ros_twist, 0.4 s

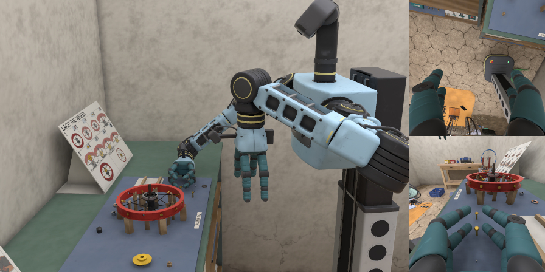R 480 -246 54, 16 96 -21, 99 -17 0, 18, tips 19 -17 131, 19 17 131, -19 17 131, -19 -17 131. L 331 340 293, 0 0 -100, 0 -100 0, 112, tips 19 66 131, 19 -66 131, -19 -66 131, -19 66 131. Base. Camera 496 1219 683, -7 -95 -30, -100 8 -2

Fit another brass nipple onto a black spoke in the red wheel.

right_twist: {linear: {x: 0.000, y: -0.001, z: -0.001}, angular: {x: 0.00, y: 0.00, z: 0.00}}
right_gripper: {position: 0.007}
right_thumb: {thumb_x: 0.000, thumb_y: 0.012, thumb_z: 0.000}
right_index: {index_x: 0.000, index_y: -0.015, index_z: 0.000}
right_middle: {middle_x: 0.000, middle_y: -0.013, middle_z: 0.000}
right_ring: {ring_x: 0.000, ring_y: 0.013, ring_z: 0.000}
left_twist: {linear: {x: 0.000, y: 0.000, z: 0.000}, angular: {x: 0.00, y: 0.00, z: 0.00}}
left_gripper: {position: 0.112}
left_thumb: {thumb_x: 0.000, thumb_y: 0.000, thumb_z: 0.000}
left_index: {index_x: 0.000, index_y: 0.000, index_z: 0.000}
left_middle: {middle_x: 0.000, middle_y: 0.000, middle_z: 0.000}
left_ring: {ring_x: 0.000, ring_y: 0.000, ring_z: 0.000}
cmd_vel: {linear: {x: 0.000, y: 0.000}, angular: {z: 0.000}}
